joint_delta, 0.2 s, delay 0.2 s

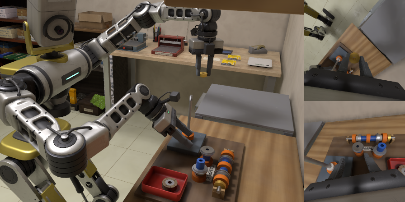R joints 80 29 -79 111 -143 80 70, 537 -37 90, 75 16 -64, 21 -98 0, 58. L joints 131 20 -130 58 -47 94 142, 537 198 234, 0 0 -100, 90 44 0, 29. Torso joints 338. Base. Camera 648 -786 554, -27 87 -41, 95 31 2

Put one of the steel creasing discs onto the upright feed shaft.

R502486508396516433435500 L500500500499500501500471 B500500500
